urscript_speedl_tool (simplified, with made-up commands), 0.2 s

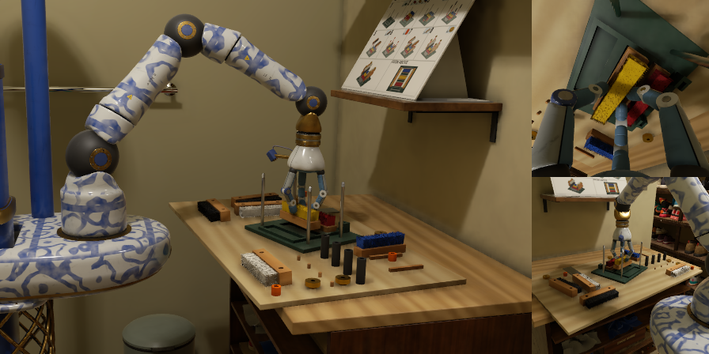R 98 361 1455, -5 100 -3, 81 5 59, 25, tips 0 -26 147, 12 11 145, -15 11 144. Base. Camera 445, 0 20 98, 100 -3 0

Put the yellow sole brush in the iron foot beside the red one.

speedl(in_tool([-0.001, 0.001, 0.014, 0.02, -0.04, 0.00]), a=5)
rq_move(237)
set_thumb([0.000, 0.000, 0.000])
set_index([0.006, -0.002, 0.005])
set_middle([0.000, 0.000, 0.000])
set_base([0.000, 0.000, 0.00])
